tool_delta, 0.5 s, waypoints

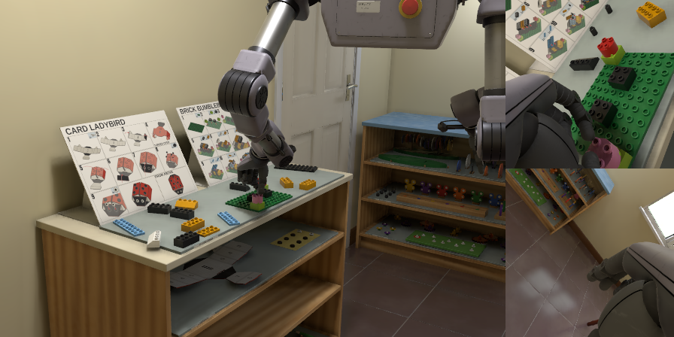R 686 390 1586, 31 95 -9, 56 -11 82, 96, tips 15 -12 123, 26 105 124, 5 106 125, -16 106 122, -40 102 103. L 19 497 1612, 0 100 0, 37 0 -93, 3, tips 16 -33 107, 22 -58 107, 5 -44 71, -11 -41 63, -27 -38 57. Base. Camera 1361, 0 25 97, 100 -1 0

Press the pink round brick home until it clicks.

R500500500t500500500 L498501515500500500502t500502501i500499502m500501503r500502502l500500501
